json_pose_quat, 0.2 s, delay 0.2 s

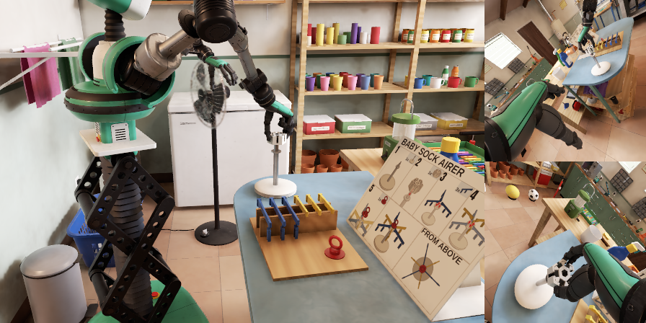R 450 -265 205, 0 2 -100, 100 -3 0, 50, tips 15 13 124, 23 78 126, 6 78 125, -10 43 56, -22 42 51. L 495 222 306, 8 -25 -97, -33 91 -26, 96, tips 15 12 123, 21 -106 124, 4 -106 125, -13 -107 122, -28 -104 102. Base. Camera -300 -1296 585, 48 81 -35, 86 -51 -1
{"right": {"position": [0.450, -0.265, 0.205], "rotation": [0.010, -0.719, -0.695, -0.007], "gripper": 0.050, "thumb": [0.015, 0.013, 0.124], "index": [0.023, 0.078, 0.126], "middle": [0.006, 0.078, 0.125], "ring": [-0.010, 0.043, 0.056], "little": [-0.022, 0.042, 0.051]}, "left": {"position": [0.495, 0.222, 0.306], "rotation": [0.018, -0.171, 0.977, -0.129], "gripper": 0.096, "thumb": [0.015, 0.012, 0.123], "index": [0.021, -0.106, 0.124], "middle": [0.004, -0.106, 0.125], "ring": [-0.013, -0.107, 0.122], "little": [-0.028, -0.104, 0.102]}, "base": [0.000, 0.000, 0.000]}

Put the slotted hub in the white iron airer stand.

{"right": {"position": [0.450, -0.265, 0.185], "rotation": [0.009, -0.719, -0.695, -0.007], "gripper": 0.035, "thumb": [0.017, 0.038, 0.120], "index": [0.022, 0.064, 0.124], "middle": [0.006, 0.066, 0.123], "little": [-0.021, 0.041, 0.052]}}
